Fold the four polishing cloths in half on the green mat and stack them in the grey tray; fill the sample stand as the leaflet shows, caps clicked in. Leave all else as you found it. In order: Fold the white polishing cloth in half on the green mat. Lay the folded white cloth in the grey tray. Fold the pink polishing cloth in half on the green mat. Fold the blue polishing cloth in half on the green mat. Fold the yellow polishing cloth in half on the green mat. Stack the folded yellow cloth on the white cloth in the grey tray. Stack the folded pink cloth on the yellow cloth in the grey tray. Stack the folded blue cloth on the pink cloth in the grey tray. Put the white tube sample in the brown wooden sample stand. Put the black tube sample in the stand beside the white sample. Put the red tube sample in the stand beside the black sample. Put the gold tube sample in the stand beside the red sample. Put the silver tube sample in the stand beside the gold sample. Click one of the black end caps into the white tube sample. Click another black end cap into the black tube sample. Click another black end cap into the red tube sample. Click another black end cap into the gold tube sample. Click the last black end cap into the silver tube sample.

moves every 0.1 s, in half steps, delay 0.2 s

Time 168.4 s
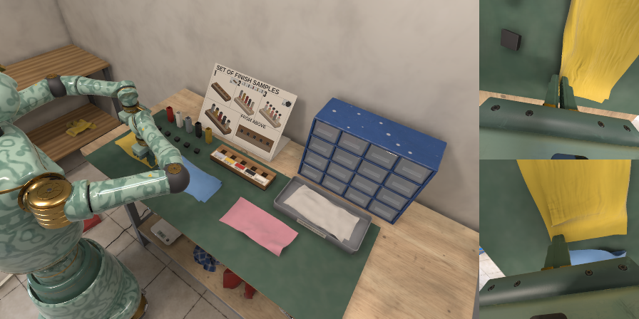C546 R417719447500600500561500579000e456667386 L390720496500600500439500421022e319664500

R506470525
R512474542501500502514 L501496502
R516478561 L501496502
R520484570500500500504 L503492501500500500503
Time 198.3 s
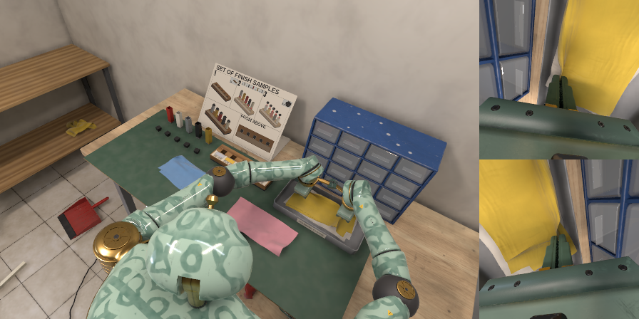C546 R605716392524592531556461573002e593666302 L573717416523592531444539427002e490664381

hold
R500498500499500498510 L499498498500500500509
R499498498499500498514 L499498498500500500514
R496498498500500500500 L497498499
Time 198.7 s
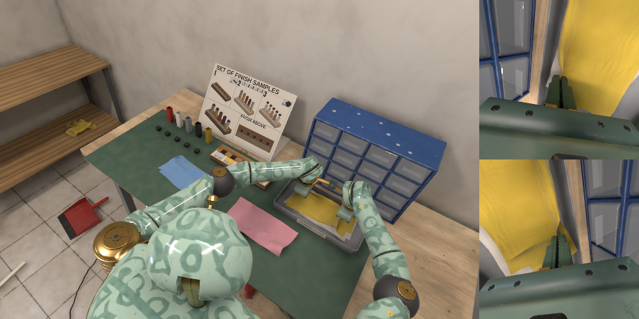C546 R605716392524592531556461573007e593666302 L573717416523592531444539427011e490664381

R498496497500500500506 L496496498500500500506
R498496497
R498496497 L498496497
R498492497 L498492497
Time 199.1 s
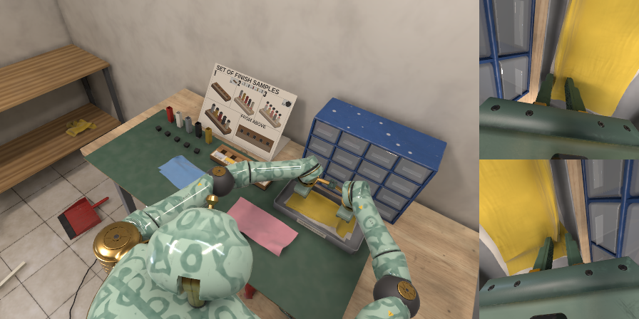C546 R604716391524592531556461573022e593666302 L572717416523592531444539427022e489664381

R498484497 L498486497
R494476494 L496478493
R492468491 L492470491
R489464486498500504500 L489462486498500501500
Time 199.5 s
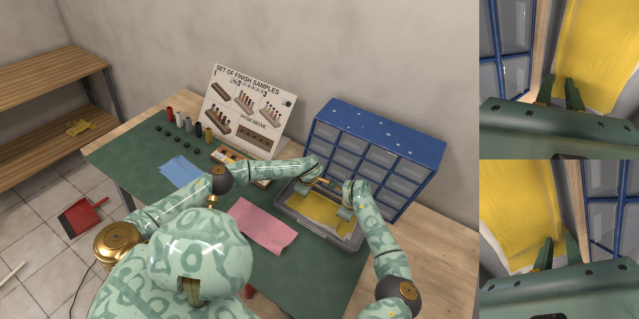C546 R604713391524592531556461573022e594665301 L572715415523592531444539427022e489663382

R489466478494500506500 L484460482495500503500
R491470470489500509500 L482462474490500506500
R495476461484500512500 L478466471486500508500
R498484459484500512500 L478472471487500510500
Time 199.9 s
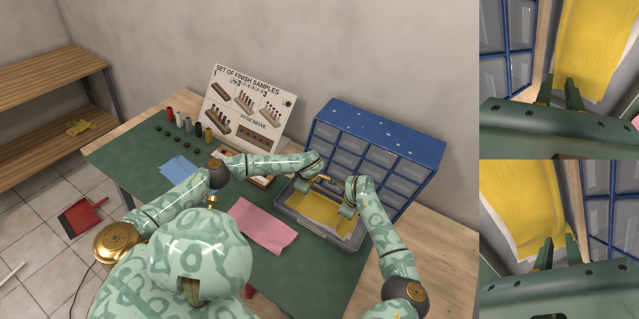C546 R602707387521594527557466575022e595660299 L569707412521594528443535426022e486658384

R499490461485500509500 L479480473489500509500
R500494469488500507500 L485486479493502507500
R501496478493500504500 L489490486495500503500
R502500487497500502500 L493496493497500502500
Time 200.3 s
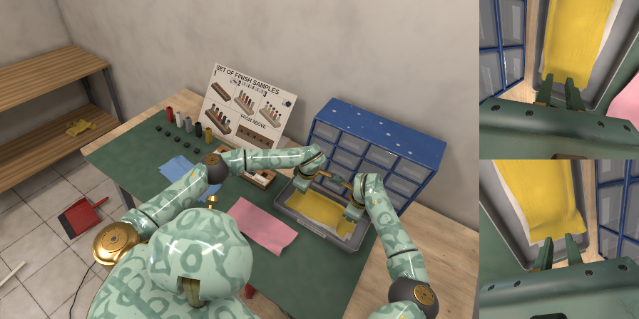C546 R602704379514597517559478578022e597657297 L565702407516597520441526424022e485654385

hold
R499498498
hold
R497498499500500500496
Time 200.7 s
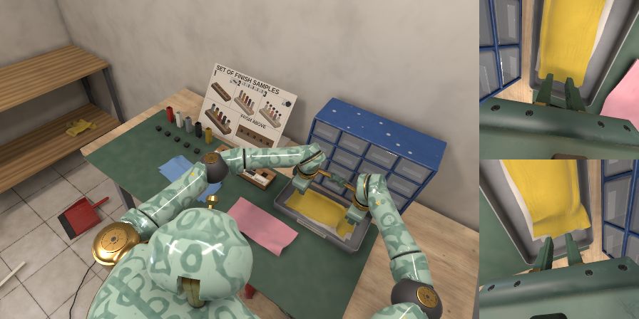C546 R602705377513598516559480578022e597657296 L564702406515597519441524423022e485654385

R503502498498500501500
R507508496498500504492
R512516493494500506500
R516524492493500507490
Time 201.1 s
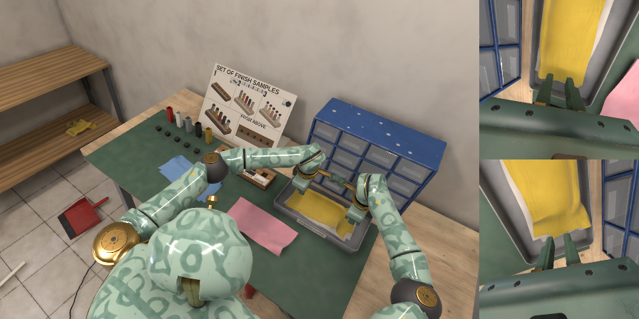C546 R603706377511598514560482578010e597657297 L564702406515597519441524423022e485654385

R516532492489500509500
R515536493489500509500
R509534495491500508500
R504532495493500504500
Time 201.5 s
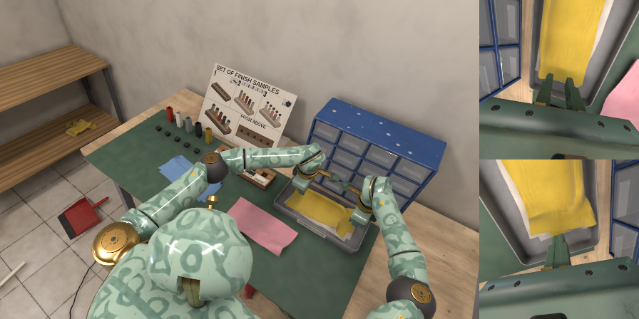C546 R606712376506600508560490579000e595659299 L564702406515597519441524423022e485654385

R501524497497500502500
R500514500498500501500
R500506500
hold
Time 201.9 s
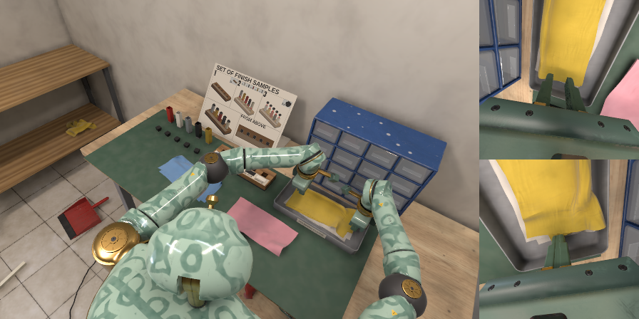C546 R607717375503600505561494579000e594662301 L564702406515597519441524423022e485654385

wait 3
R499500498
hold
hold
R498500501
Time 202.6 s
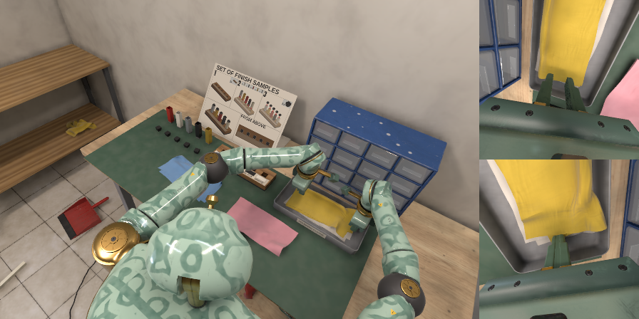C546 R607718375503600504561495579000e594662301 L564702406515597519441524423022e485654385

R498502501
R498502497
R496500493
R494500490
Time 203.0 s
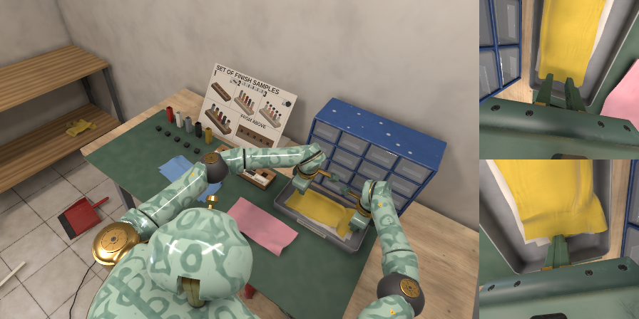C546 R607718375503600504561495579000e594662301 L564702406515597519441524423022e485654385

R491500489
R492500491
R492500491
R491502489
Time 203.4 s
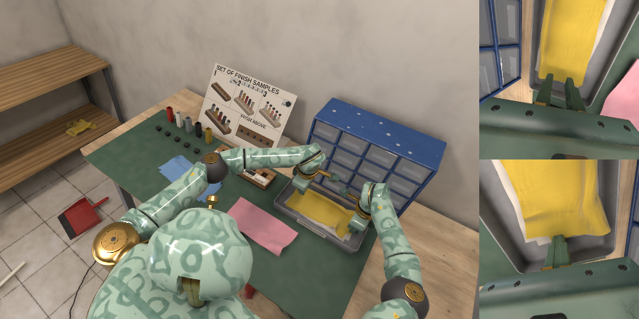C546 R605718374503600505561494579000e595663299 L564702406515597519441524423022e485654385

R491502489
R492500491
R494500490
R494502490
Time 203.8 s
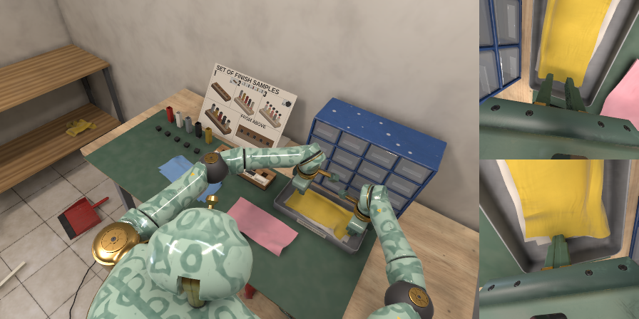C546 R604719372503600505561494579000e597663297 L564702406515597519441524423022e485654385

R491502489
R491500489
R493500488
R495500491
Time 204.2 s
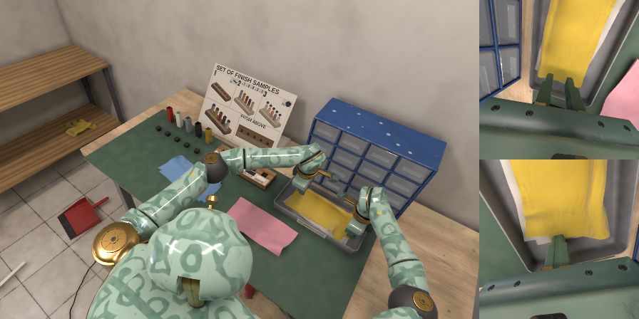C546 R602719370503600505561494579000e598663295 L564702406515597519441524423022e485654385

hold
hold
hold
R497484499 L496496500
R497468499498500501510 L491496501
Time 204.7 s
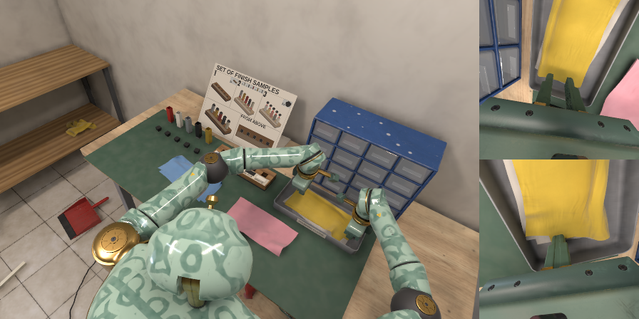C546 R602719369503600505561494579000e599663294 L564702406515597519441524423022e485654385

R496458500498492501506 L485492502498500501500
R493460500498484501506 L480492503497500502500
R491464501499474503500 L478490502495500503500
R489472502498466504509 L475490501496500505500
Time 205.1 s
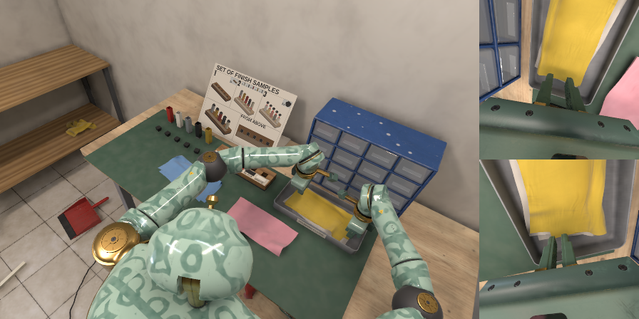C546 R601712369502600504556496583003e599659294 L562701406514597518441523423022e483653387

R488478503498462504500 L473488502
R486482504498462504505 L473490502498500504500
R486486504499462503500 L473490502495500503500
R484488505498462504505 L474490500495500503500
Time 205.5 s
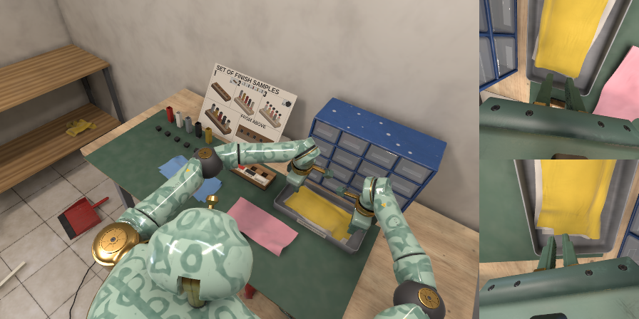C546 R599708369499600502537498593017e597655296 L557699407512598516440520422022e479651389

R484492505497462502500 L475488501
R484494505498462501503 L473490502497500502503
R484498505500462500500 L472490501
R484500505500462500503 L473490498498500504500
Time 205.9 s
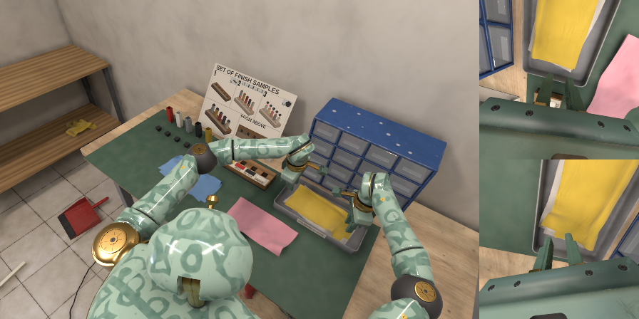C546 R596706371497600500510500600025e596653298 L552697407510599513440517422023e475650392

R486500504500462500500 L474490500498500504500
R486498504502462499503 L474490500
R485498507502462499500 L473490498497500502500
R484500508502462499503 L475490497497500502503
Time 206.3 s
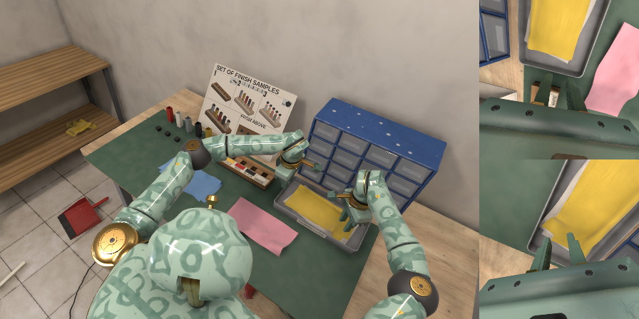C546 R593706372497600499482500598031e594652300 L547696407508599511440514422025e470649394

R484500505502462499500 L473490498497500502500
R484500505502462499503 L475488497497500502500
R484502505501462497500 L475488497497500502500
R483504506499464498503 L475488497498500504504
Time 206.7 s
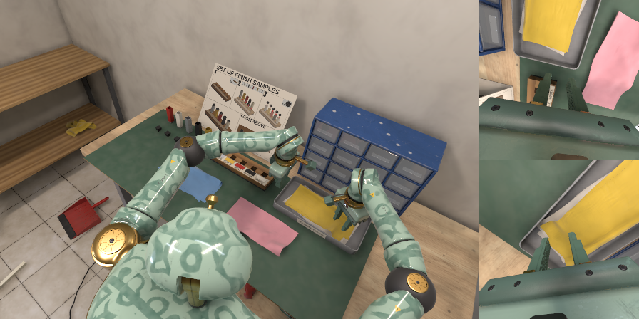C546 R590706373498600500456500590037e593651301 L541694407507599509439512421028e466647396

R483504506500464500500 L475490497498500504500
R484502505502468499500 L479488496497500502500
R489502502502476499500 L483490496497500502500
R492502502500484500500 L489492497
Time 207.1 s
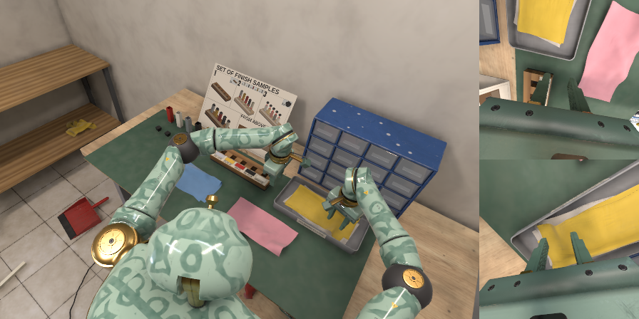C546 R587707375499600499434500575040e592651303 L536692407505600507439509421032e462646397

R496502500500492500500
hold
L499500498
hold
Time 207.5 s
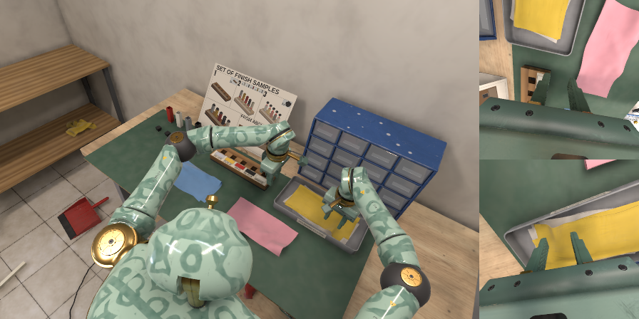C546 R585707375500600500426500568040e592651303 L534691406505600506439507421032e461645397

hold
R502502499
R503508498500500500503
R505514497500502500500
R507520496
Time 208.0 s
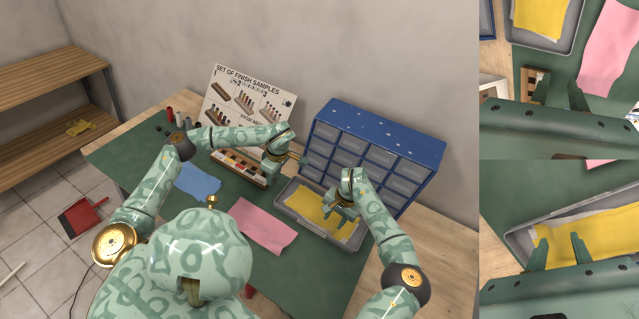C546 R586708375500600500427500568040e592652303 L534691406504600506439507421032e461645397

R507524496500504500500
R507528496
R503526498502502499500
R502524499502502499500
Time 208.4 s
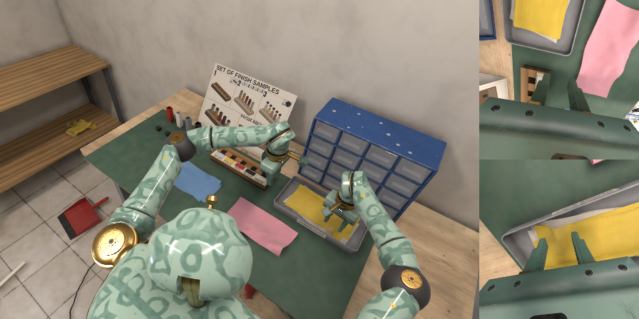C546 R587712374500600500428500569043e593655302 L534691406504600506439507421032e461645397

R499518498
R499512498
R500504500
hold
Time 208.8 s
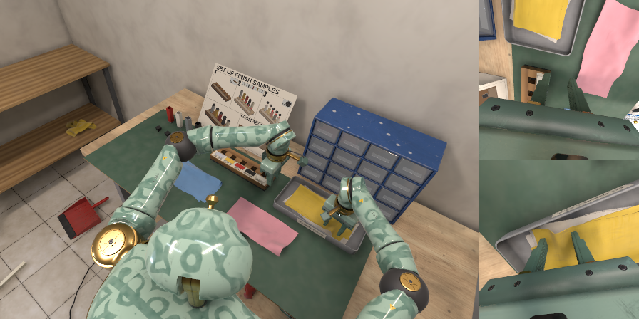C546 R587717374500600500429500570043e593657302 L534691406504600506439507421032e461645397

hold
hold
R499500498
R499502498500500500493
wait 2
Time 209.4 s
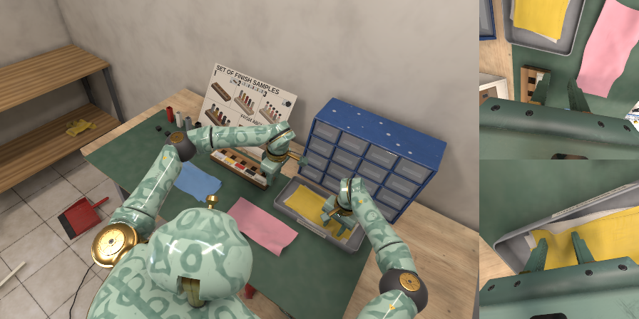C546 R587718374500600500429500570043e593657302 L534691406504600506439507421032e461645397

hold
R497498499500500500492
hold
R500498500500500500492
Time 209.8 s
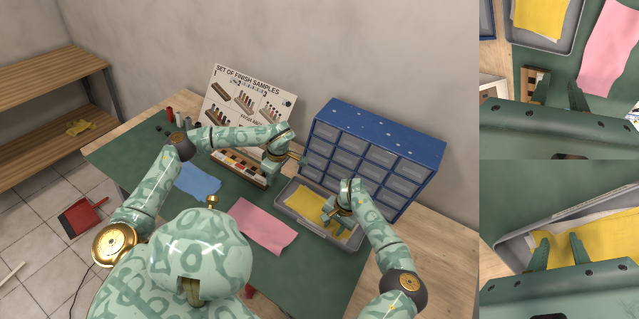C546 R587718374500600500429500570028e593657302 L534691406504600506439507421032e461645397

hold
hold
hold
R499498498500500500493
hold
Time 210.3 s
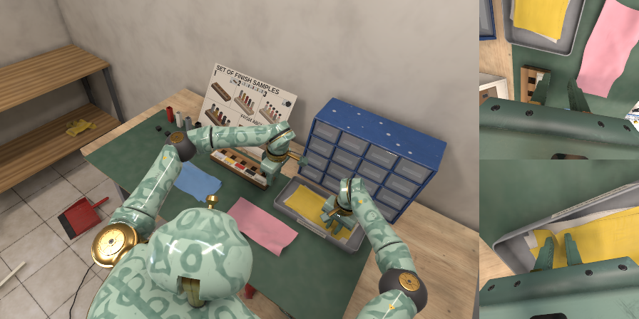C546 R587718374500600500429500570020e593657302 L534691406504600506439507421032e461645397

hold
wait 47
R499500498500500500493
R499500498500500500493
R499498498500500500495
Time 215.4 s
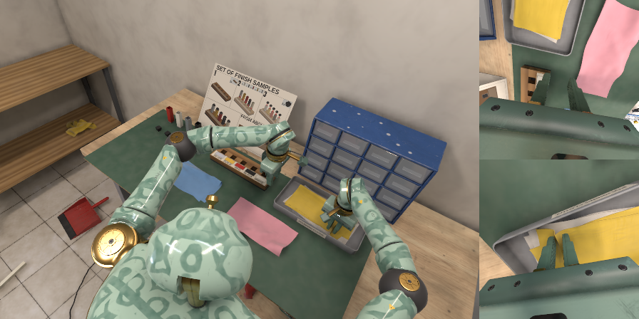C546 R587718374500600500429500570003e593657302 L534691406504600506439507421032e461645397

R500498500
hold
hold
hold
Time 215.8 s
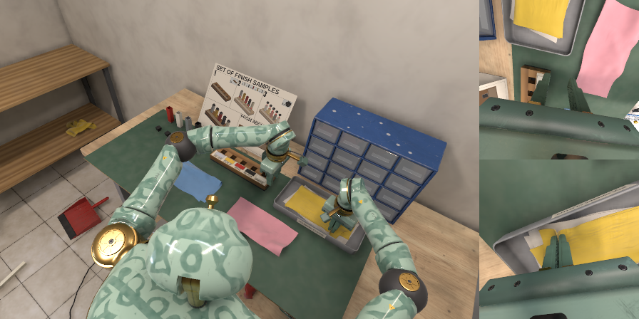C546 R587718374500600500429500570002e593657302 L534691406504600506439507421032e461645397

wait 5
R500498500500498500500
R503496501502496499500
R506494501502494499500
R509494504500492500500
R510496505500490500500
R510498505500490500500
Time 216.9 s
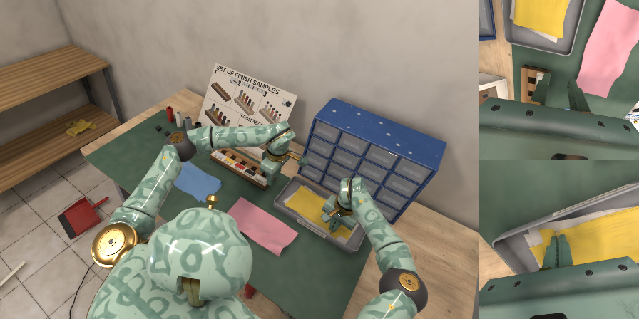C546 R588717375500600500427500568002e593657303 L534691406504600506439507421032e461645397

R510498505500490500500
R511498507500490500500
R511498507502490499500
R510498505501490497500
